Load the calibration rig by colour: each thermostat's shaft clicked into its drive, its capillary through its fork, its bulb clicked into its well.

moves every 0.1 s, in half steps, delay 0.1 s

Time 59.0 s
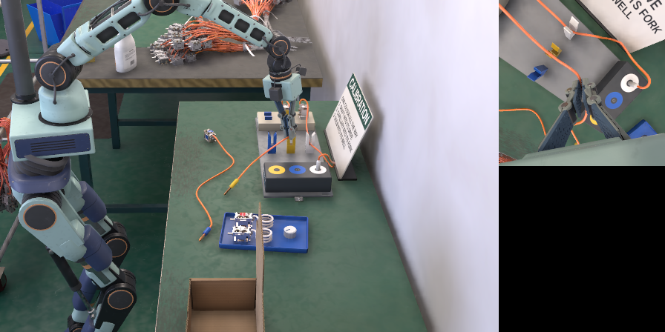C531 R527747707518598501583485446004e439637687

R502500499
hold
hold
R507518497499498503500
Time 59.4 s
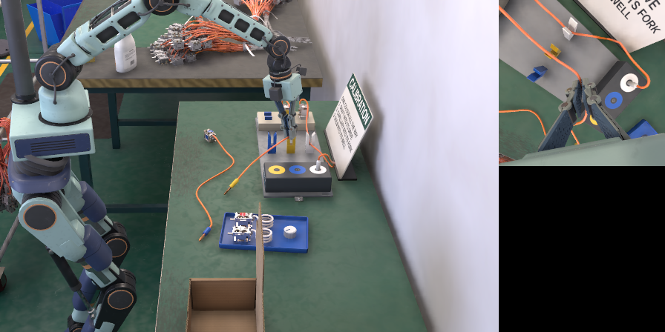C531 R527747707518598501583485446004e439637687

R516536497
R515552500
R506556499500500500500
R499556503
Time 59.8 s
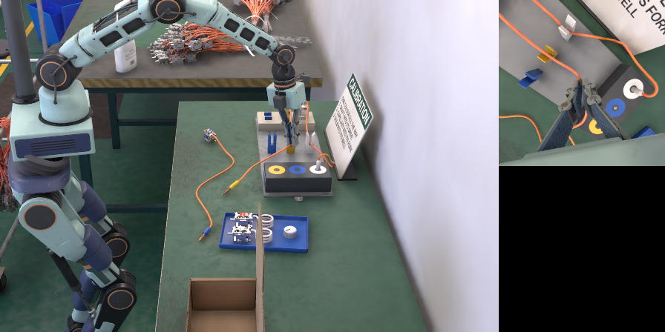C531 R529755707516599501584487447004e443642687

R498554505
R497552508
R496548511
R496532520
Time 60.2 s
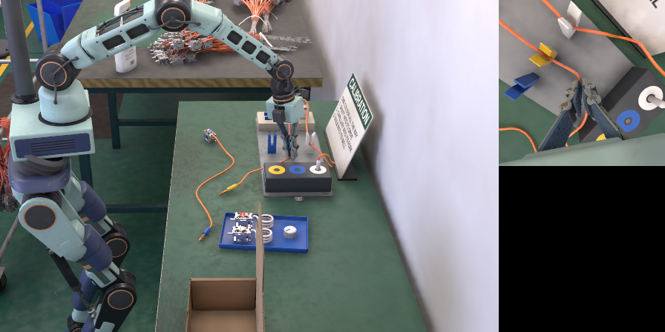C531 R529768709516599502584487447004e447649689

R498514525500500500518
R497504519
hold
hold
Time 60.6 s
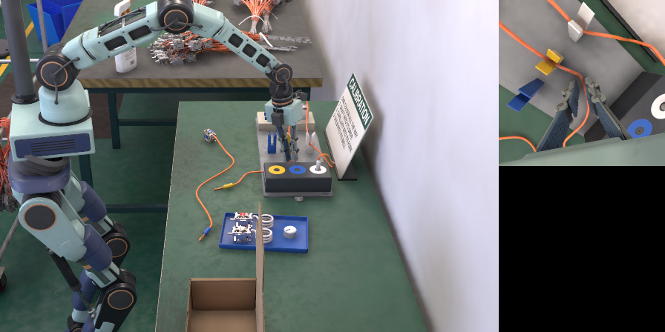C531 R528770712516599502584487447022e447650691

hold
hold
hold
R498472501
R493444499498500501510
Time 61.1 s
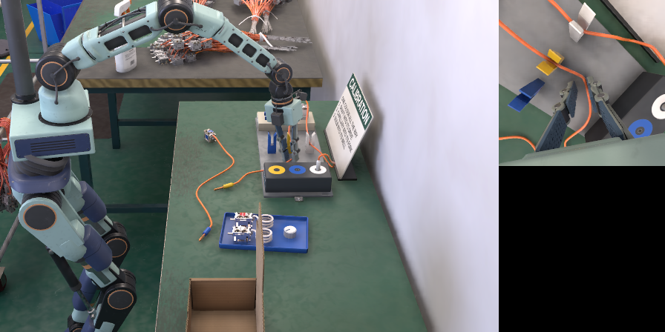C531 R528769712516599502584487447022e447649691

R480420489495502504500
R466416478492506510500
R452430460486512517500e473460499
R439454446482518523500
